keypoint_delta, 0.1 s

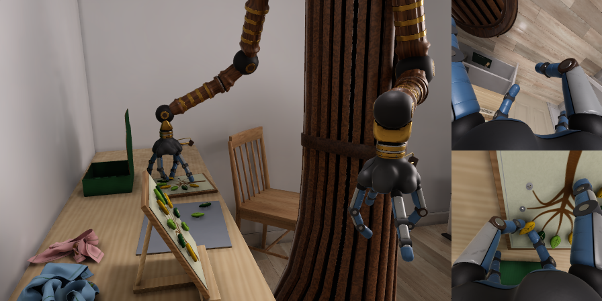R -272 510 1667, 0 100 0, -48 0 -88, 17, tips 0 -18 178, 121 0 176, 0 18 178, -116 0 177. L 356 401 825, 0 100 0, 99 0 -10, 56, tips 0 38 179, 146 0 157, 0 -38 179, -146 0 158. Base. Camera 545, -1 23 97, 100 3 0

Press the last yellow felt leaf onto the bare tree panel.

R501481499502501503497501495t500499500i500500500m500502500r500500499 L500500500495500501504500500t500500500i500500500m500500500r500500500 B500500500
